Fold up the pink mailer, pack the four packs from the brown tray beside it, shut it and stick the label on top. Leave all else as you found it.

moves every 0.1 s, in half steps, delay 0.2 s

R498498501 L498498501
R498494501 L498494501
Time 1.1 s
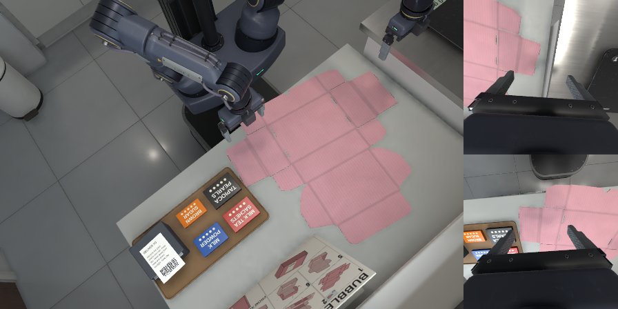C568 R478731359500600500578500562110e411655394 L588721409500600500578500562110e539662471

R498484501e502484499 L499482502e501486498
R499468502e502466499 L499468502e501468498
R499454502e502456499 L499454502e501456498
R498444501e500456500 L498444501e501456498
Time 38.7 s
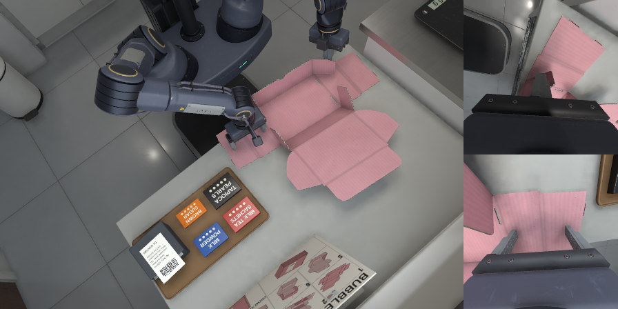C568 R478764363500600500415500448099e419656348 L545754421505598479579483440000e528634478

L467504457508524502500
L453508460509528505500e523518465
L444514471507528506500
L440520485507526506500
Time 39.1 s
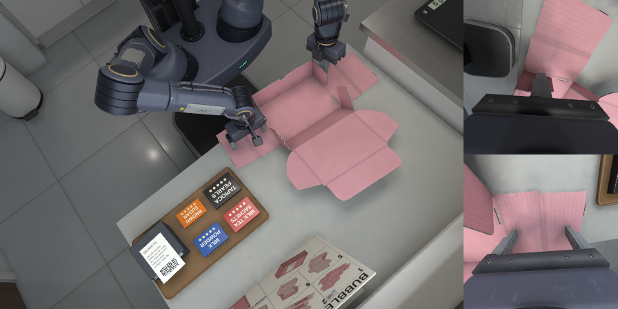C568 R478764363500600500415500448099e419656348 L540754412502599484569487428000e531636472

L447522497505520504500
L457520504505516504500
L476512505
L494502505500502500500
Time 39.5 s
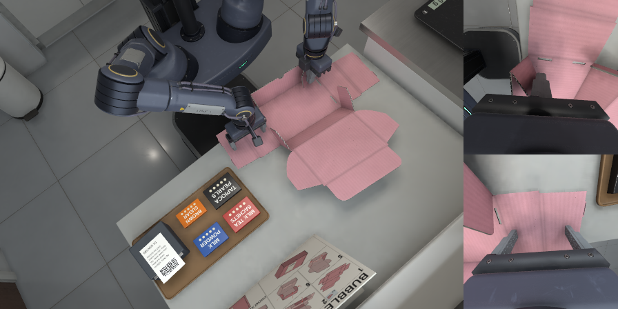C568 R478764363500600500415500448099e419656348 L529758408496599489555493417000e534639465

L523484500497492497500
R497518503 L547466503497486497500
R498500501 L566448523496488499500
R497480503 L567438540500496500540
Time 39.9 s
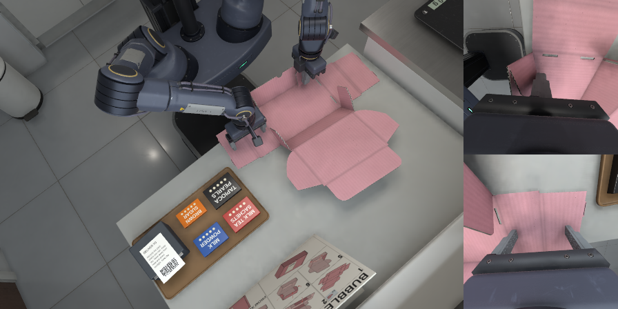C568 R478764363500600500415500448099e419656348 L528758409496599490553494416000e534639464

R497476503 L551422519507504498540
R494484500500500500460 L525414478512508495540
R475498485500500500460 L487436438514508496540
R456502471500500500460 L458468421512506495540
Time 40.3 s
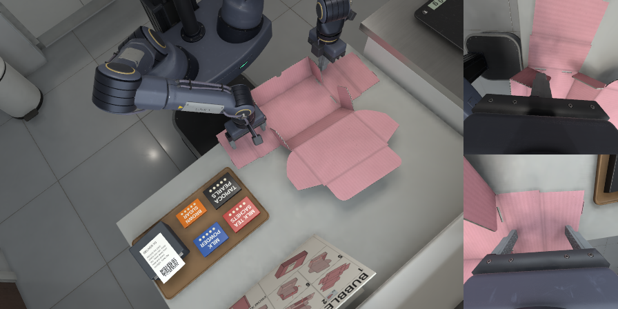C568 R478761363500600500415500448100e417654349 L541746414497599490557494418000e529635477

R443502467500500500460 L446514426509506496527
R441502466500500500460 L450550442
R441502466500500500460e445494503 L470584466502502499500
R443502467500500500460e449496504 L487600488
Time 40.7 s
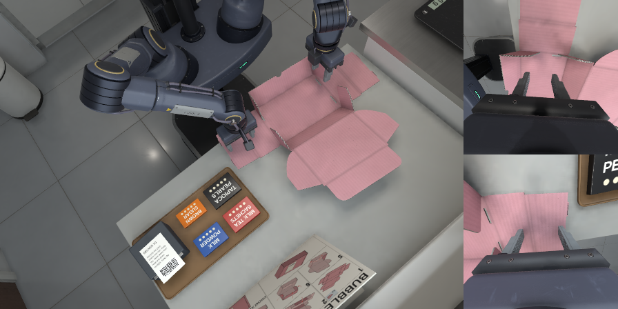C568 R471761358500600500415500448064e411653350 L535738400500600498553499415050e530637467

R450500471498500499464e457494506 L498594499500500500500
R462500479 L499574502
R480500490500500500500 L499548502
L499530504
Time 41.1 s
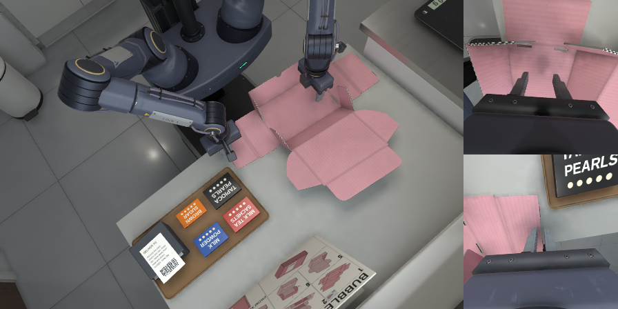C568 R459761352500600500415500448006e400651351 L531757395500600500552500415050e536644453

L499518502
L499516502
hold
hold
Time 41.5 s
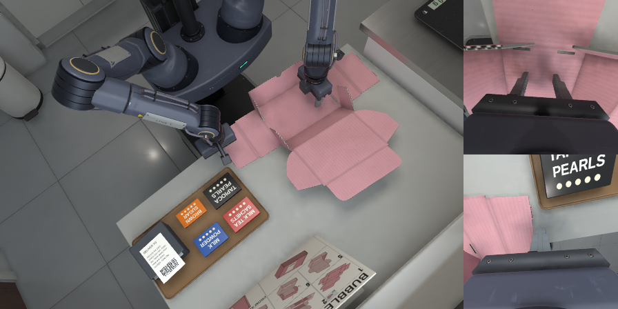C568 R457761350500600500415500448000e398651351 L531764396500600500552500414050e538647448

hold
hold
R499512502
R501522502
R509518507
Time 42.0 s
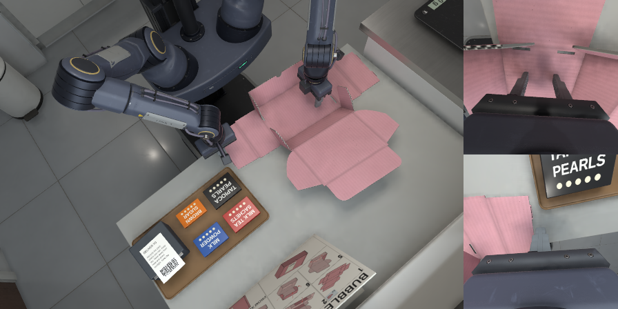C568 R457761350500600500415500448000e398651351 L531764396500600500552500414050e538647448

R514506508
R514502510
R505500506
R503492505
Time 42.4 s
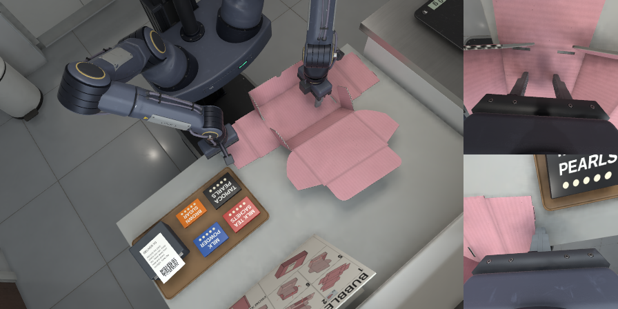C568 R458764351500600500415500448000e401653349 L531764396500600500552500414050e538647448

R503484505501500496500
R505474506508500486500
R509468507517500471500
R512466510521500464500
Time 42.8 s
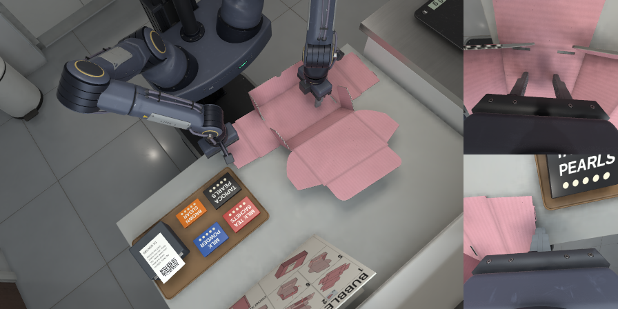C568 R459762351501600500415501448000e400652350 L531764396500600500552500414050e538647448

R517466513523500463500
R522470517523498463500
R526474518523500463500
R529480521521500462500
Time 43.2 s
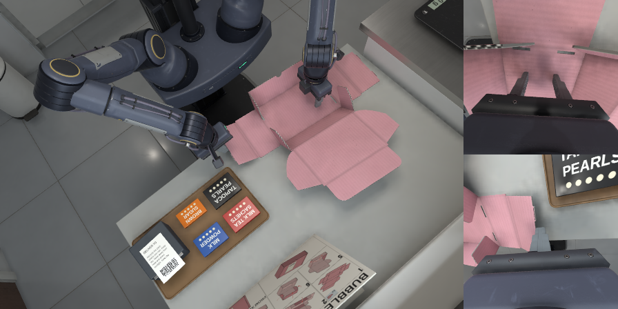C568 R460756352524596515418528450000e387652353 L531764396500600500552500414050e538647448

R533486524521500462500
R538498526523500463500e441592466
R535508523523500463500e440618462
R530524519517500471500e458616465
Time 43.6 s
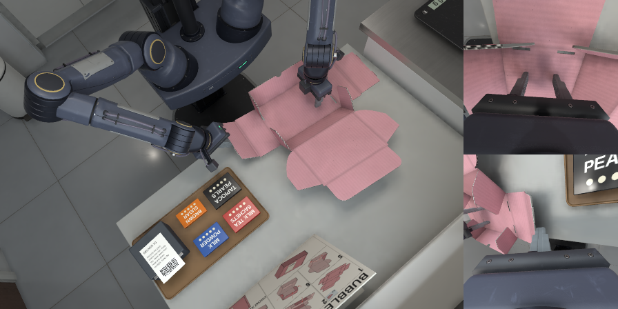C568 R466752356546584528428554456000e374661351 L531764396500600500552500414050e538647448

R526536518509500482500e479598471
R526538518505500491500
R503502503500500500510 L501500502
R498500501500500500505 L501500502500500500500
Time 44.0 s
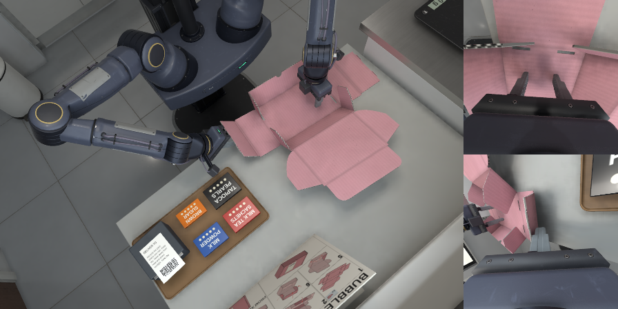C568 R470755358559573535438568462000e365680345 L531764396501600500552500414050e538647448

hold
R499498502
hold
hold
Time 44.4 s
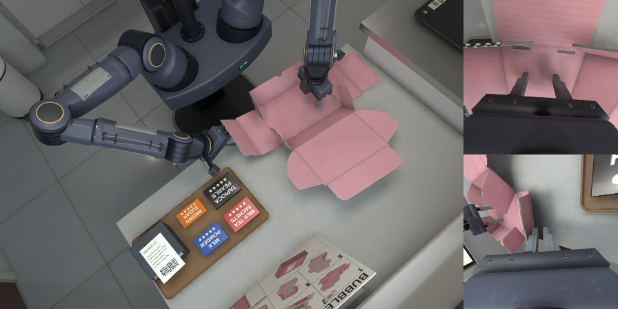C568 R470756358559573535438568462009e365680345 L531764396500600500552500414050e538647448

hold
R501502502501500498500 L499508502
R505504506502500499500 L498514501
R510512509503500497500 L498516499499500502500
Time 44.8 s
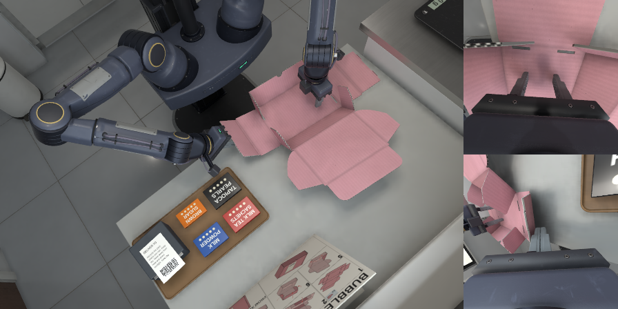C568 R470756358559573535438568462000e365680345 L531764396500600500552500414050e538647448

R514518510503500497500
R514522508
R510518507
R509504507
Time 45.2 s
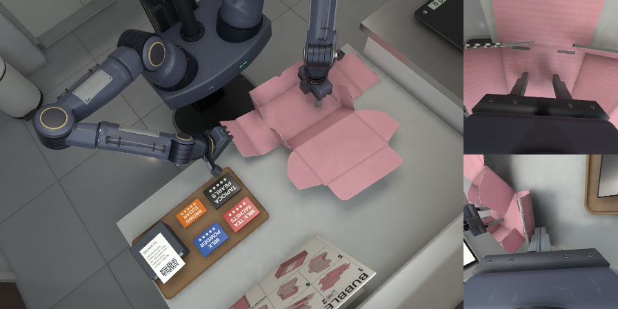C568 R472759359560571537439571464000e366683343 L531764396500600500552500414050e538647448

R509490507
R512474508498500501500
R518464511
R526460518
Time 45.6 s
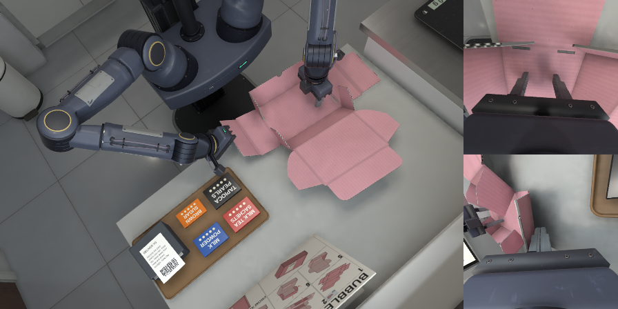C568 R474759360560571537439571464000e368684342 L531764396500600500552500414050e538647448

R537466523499500502500
R547474530
R555480534
R557486535
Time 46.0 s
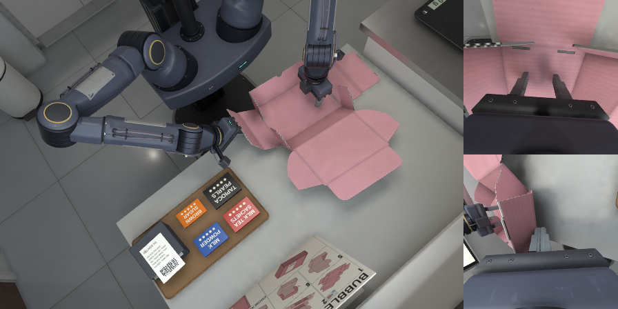C568 R479752364559572536438569463000e372677342 L531764396500600500552500414050e538647448

R557490535
R557496535
R551500533
R535502523
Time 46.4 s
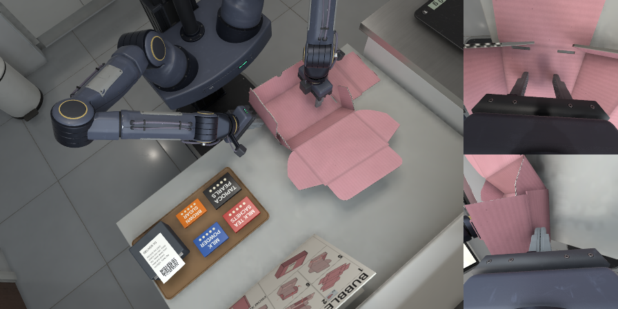C568 R490749370559572536438569463000e385673340 L531764396500600500552500414050e538647448

R517502513
hold
R496496499
R470492483
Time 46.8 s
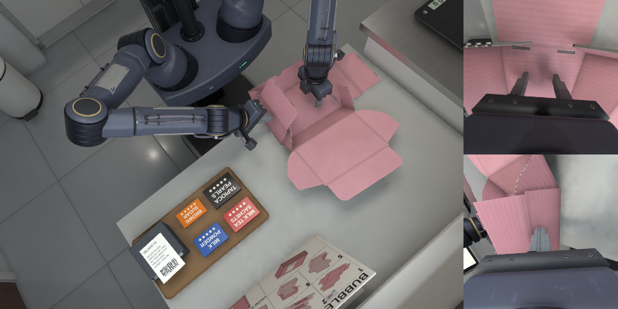C568 R496750374559572536438569463000e394671339 L531764396500600500552500414050e538647448

R441490466 L498508501498500499534
R425504456 L498472501
R425518458 L498428501
R439528468 L499396502
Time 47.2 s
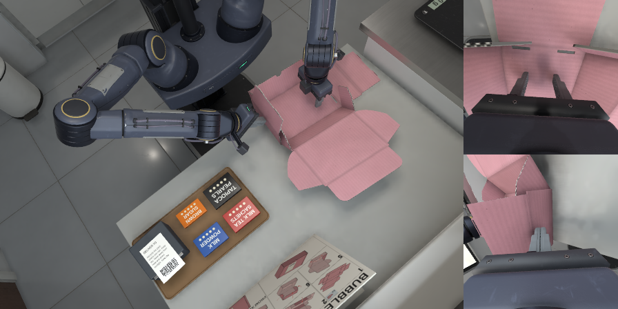C568 R489749369559572536438569463000e387672340 L531764396500600500552500414050e538647448

R455528477 L507392504
R475520486 L533410514
R491508495 L559436525
L570464533
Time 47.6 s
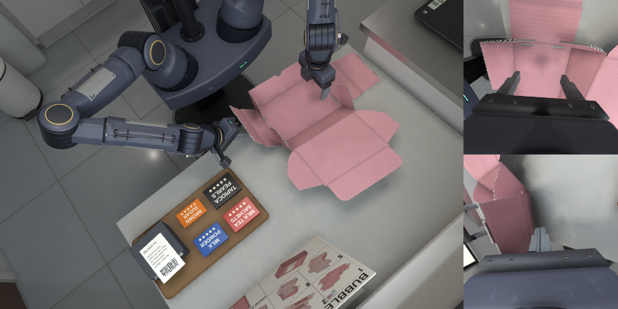C568 R478754363559572536438569463000e373678342 L532744396501600499552499414084e533640459

L563486528
L539498517
hold
hold
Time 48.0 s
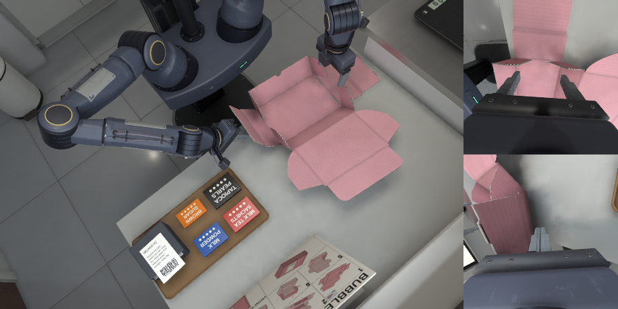C568 R477754362559572536438569463000e372679342 L545737401500600499552500414084e532638467

hold
hold
L507510496500500500513
L513522491
L512526493
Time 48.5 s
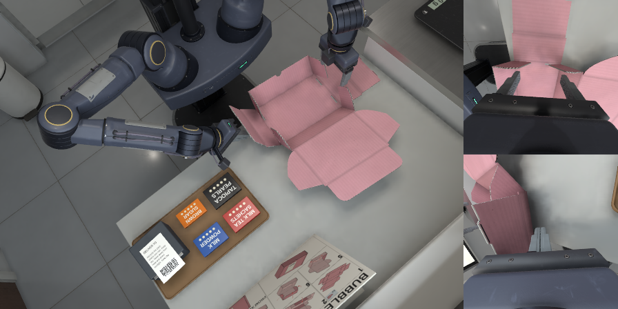C568 R477754362559572536438569463000e372679342 L546737401500600500552500414084e533638468

L504520499
L499510502
L497508503
L493510510
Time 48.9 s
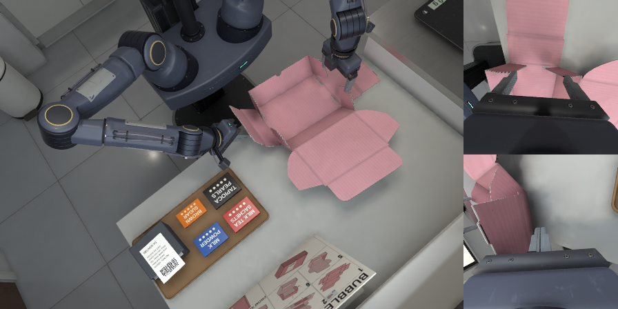C568 R477754362559572536438569463000e372679342 L548742400500600500552500415097e535640465

L488510519
L485512523
L486512521503500503495
L489514516
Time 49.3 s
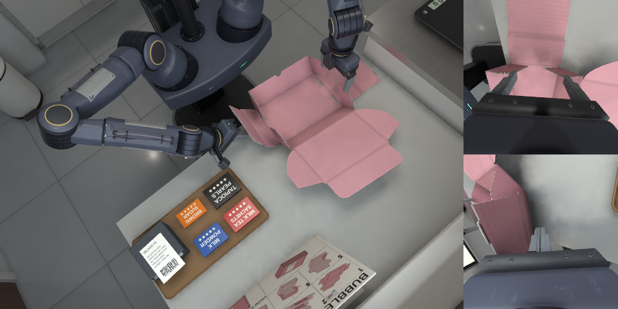C568 R477754363559572536438569463000e372679342 L547742401501600499552498415097e534639466

L493514510503500503479
L495518509
L496520507501500502464
L496520505
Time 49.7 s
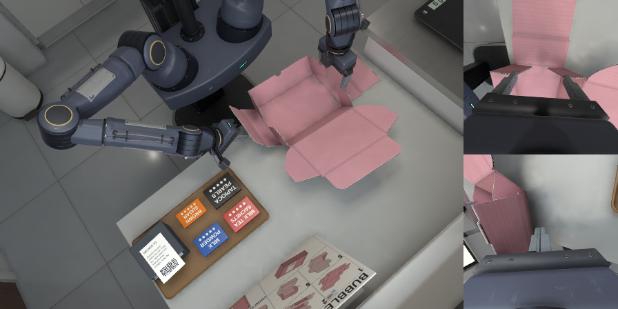C568 R477754362559572536438569463000e372679342 L546743403501600500552499414096e534639467

L497518503500498500477
L497518503
L499516504500500500486
L497518503
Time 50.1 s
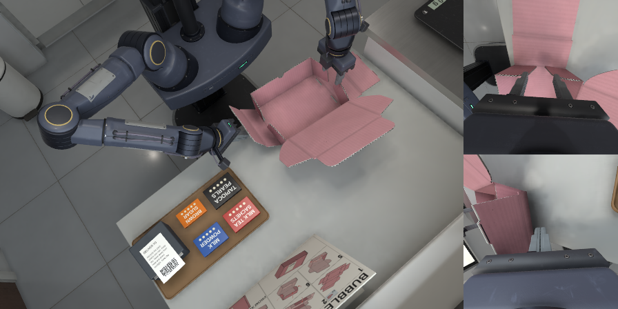C568 R477754362559572536438569463000e372679342 L545745404500600500552500415045e535639466

L499516504
L497514503499500502492
hold
hold
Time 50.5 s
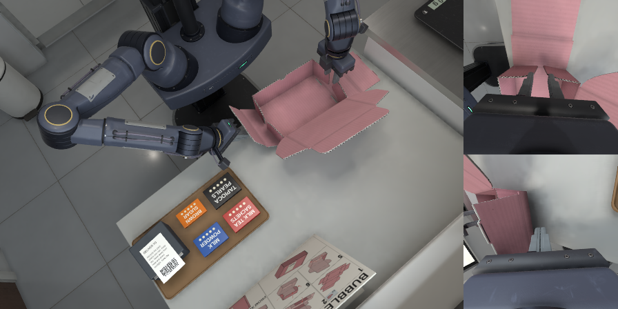C568 R477754363559572536438569463000e372679342 L545747404501600500552500415029e535640465

hold
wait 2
R501488502498500501538
R505476504497500503540
R514472510497500503540
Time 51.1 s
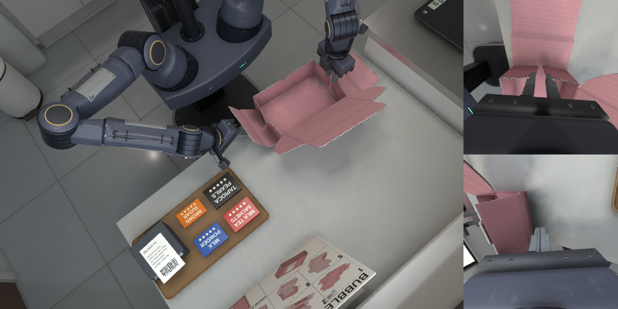C568 R477754362559572536438569463000e372679342 L545747404500600500552500415020e535640465

R525476515499500504540
R535480523499500502540
R542486527499500502533
R551490533
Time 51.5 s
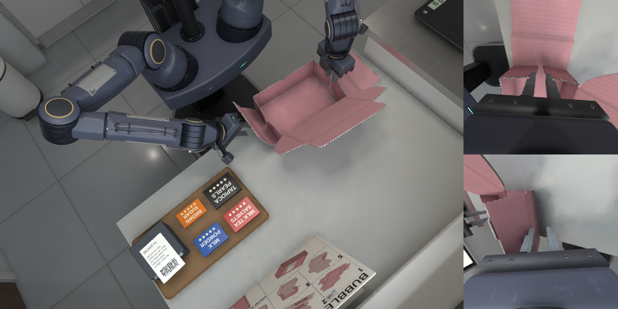C568 R481749365557574535436567462029e375674343 L545747404500600500552500415020e535640465

R558494538
R562500539
R557506539498500499500
R539512530488500511500
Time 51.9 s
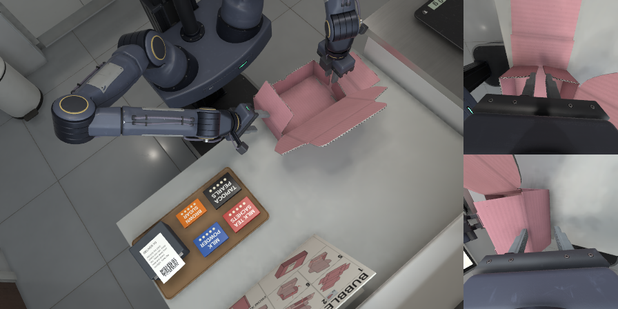C568 R491748371557575535436566462054e387670341 L545747404500600500552500415020e535640465

R518512516479504521497 L499508504
R511514512477504522500
R512518510480504517500
R509522507481504515500
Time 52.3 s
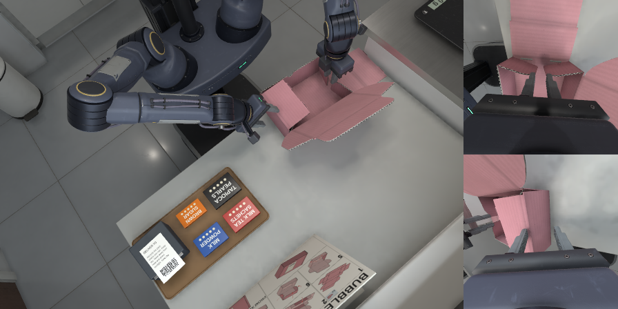C568 R497748374551582527430557458054e401661343 L545747403500600500552500415022e535640465

R507528506479506517496
R507532506478506519500
R505540504479506521500
R505546504479504521500
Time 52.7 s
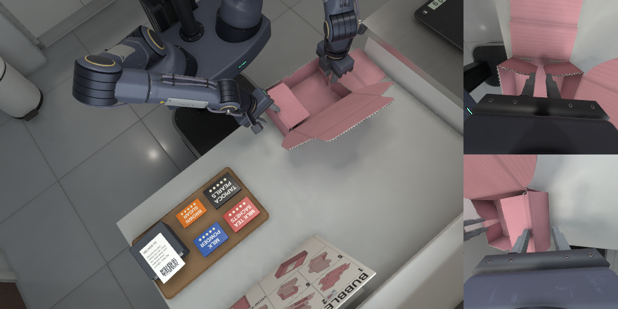C568 R497748374546588515425547453047e410650351 L545747404500600500552499415022e536640465

R504502499500500500500 L504502499500500500500
hold
R504504499502500501500
hold
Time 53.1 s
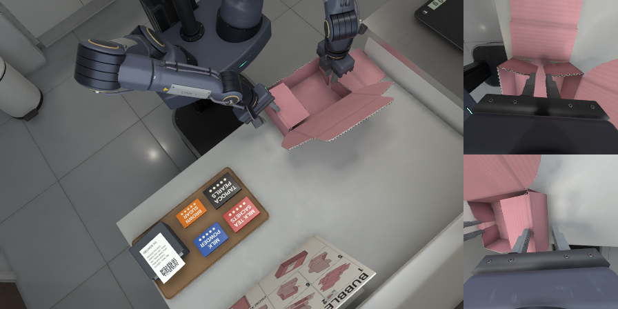C568 R498747374545588511424545453046e413645357 L546747404500600500552499415021e536640465

R499506504
hold
R497504503501498502509 L499504502
R499502504508496500500 L499508502
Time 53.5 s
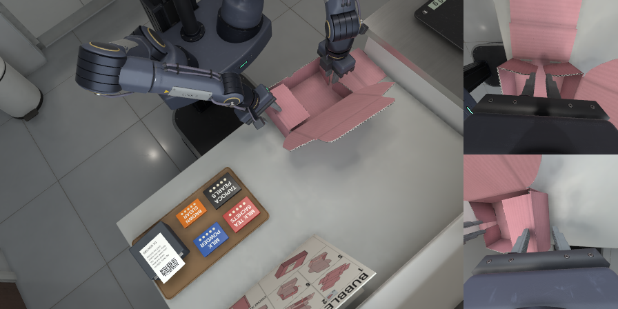C568 R498747374544589511423544453047e413646356 L546747404500600500552500415021e535640465

R499500504517492499500 L499510502
R499496502522490496500 L498510501
R501494502523490494500
R510496507521494483500
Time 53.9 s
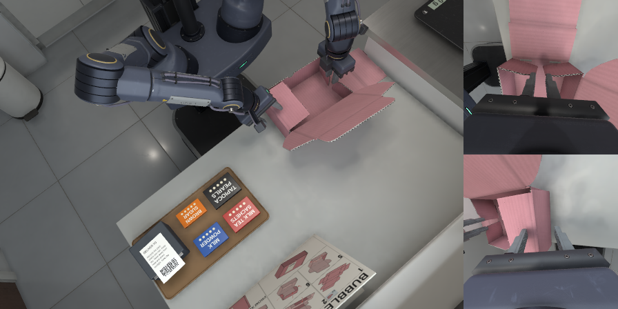C568 R498747375544587519426548454056e410650352 L546748403501600499552499415020e536640465

R519498512520498474500
R521504514514500479500
R519508514507500490500
R514514510
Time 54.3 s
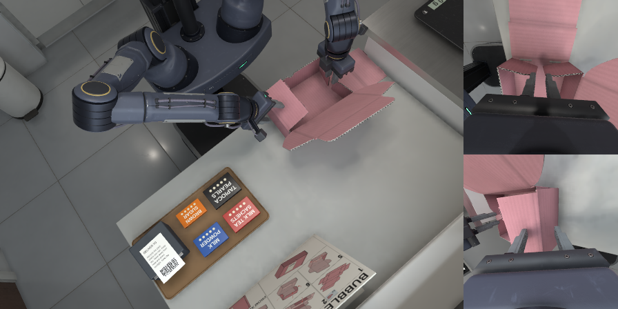C568 R501746376554578533434563459055e403661343 L546748403501600499552499415020e535640465

R507518506
R501514502
hold
hold
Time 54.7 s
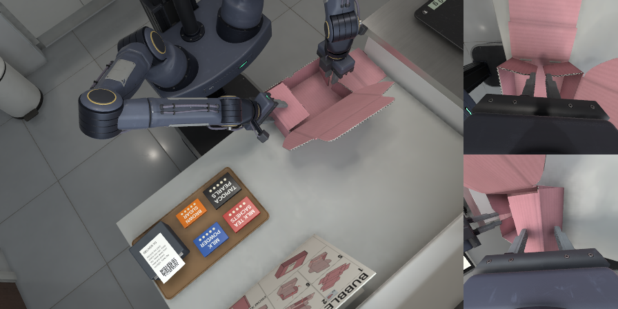C568 R503749378556576535436566460056e405665341 L545748403501600499552499415020e535640465

R499502502498500501497
R501504502488502511500
R503504503480504519495
R503504503477504521500
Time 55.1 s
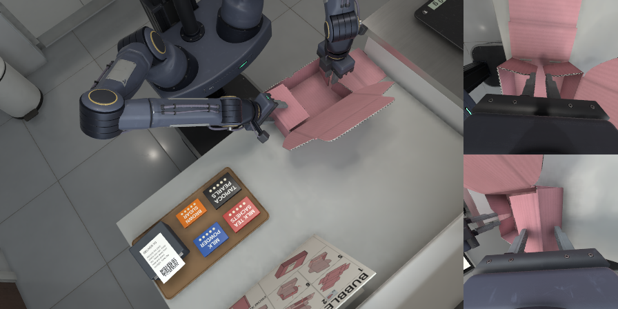C568 R503750377555576534435565460056e406666340 L545748403501600499552499415020e535640465

R502508501479506517500
R500510500482506513500
R500510500482504511496
R500510500482504513500
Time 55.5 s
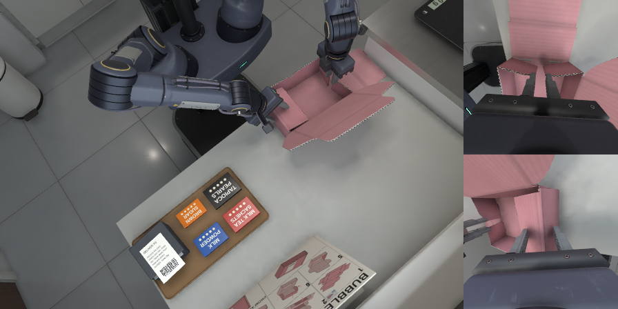C568 R504751378546587520426549454051e416653350 L545748403501600499552499415020e536640465

R500512500482504513497
R500512500482504513500
R500514500480504511495
R499518498475504516500
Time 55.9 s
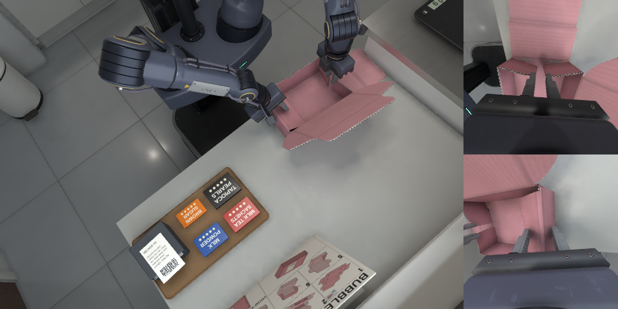C568 R504753377538592508421537451045e425646359 L545748403501600499552499415020e536640464

R499522498470504516490
R497524495466504517494
R502524494467502513490
R498522493469502514490
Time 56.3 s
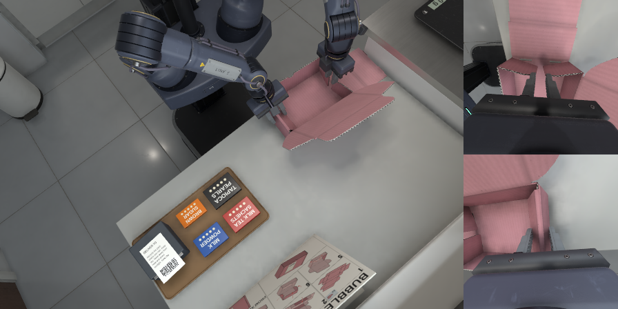C568 R503756376528595489417519448032e435642369 L545748403501600499552499415020e536640464

R496518493472500511468
R495508494480500505500
R495502496490500499500
R492500498496500499500
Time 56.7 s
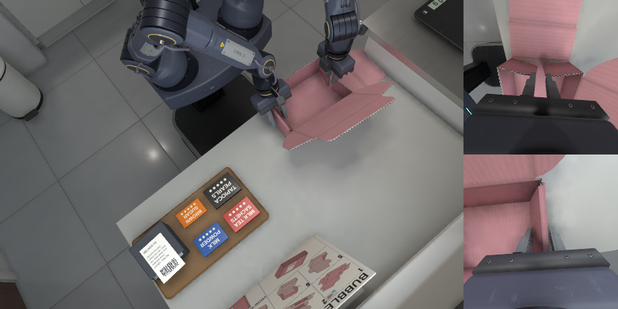C568 R503759375520593469415500447035e447641381 L546748403501600499552499415020e536640464

R489500495
R491500495
R490498497
hold
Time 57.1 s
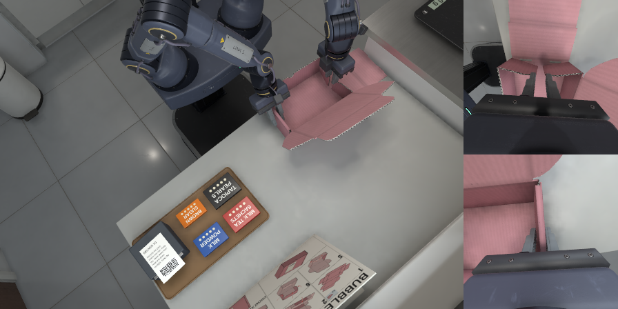C568 R502759374521592467415500447015e447641383 L546748403501600499552499415020e536640464

R498498501
hold
hold
hold
